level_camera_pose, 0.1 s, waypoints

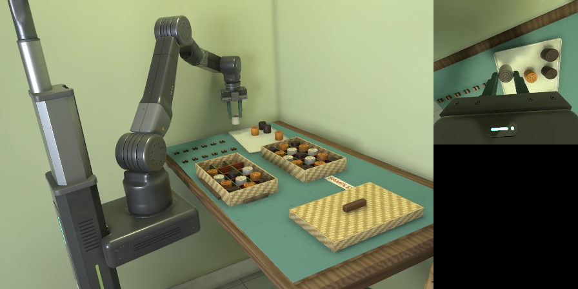R 38 450 1595, 0 100 5, 99 0 14, 34. Base. Camera 554, -3 34 94, 100 10 0
R509612649500600505599500514034 B500500500

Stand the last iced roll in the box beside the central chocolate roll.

R504605616499600504599500513034
